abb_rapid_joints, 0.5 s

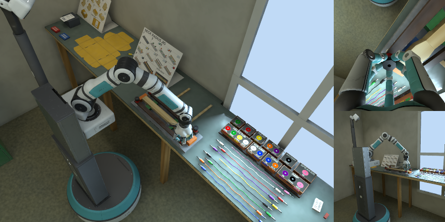R joints 50 39 98 0 43 -33, 417 -427 88, 0 0 -100, 96 -30 0, 27, tips 0 -21 146, 19 -6 145, 14 17 146, -13 18 145, -20 -7 145. Torso joints 754. Base. Camera -278 -961 1446, 45 43 -78, 73 -69 3
MoveAbsJ [50.1,39.1,98.2,-0.2,42.8,-32.8], vmax, fine, tool0;
g_MoveTo 27.3;
Set_thumb [0.0,-21.0,145.6];
Set_index [19.2,-5.9,145.4];
Set_middle [13.9,17.0,146.1];
Set_ring [-12.7,18.0,145.0];
Set_little [-20.2,-7.3,145.3];
Set_torso [754.4];
Set_base [0.0,0.0,0.0];

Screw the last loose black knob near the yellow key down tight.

MoveAbsJ [50.3,38.9,98.1,0.1,42.8,26.6], vmax, fine, tool0;
g_MoveTo 12.4;
Set_thumb [0.0,-7.8,138.8];
Set_index [2.1,-1.0,135.3];
Set_middle [-1.1,0.2,133.2];
Set_ring [-2.7,4.0,136.0];
Set_little [-3.3,-1.2,135.3];
Set_base [0.0,-0.3,0.0];
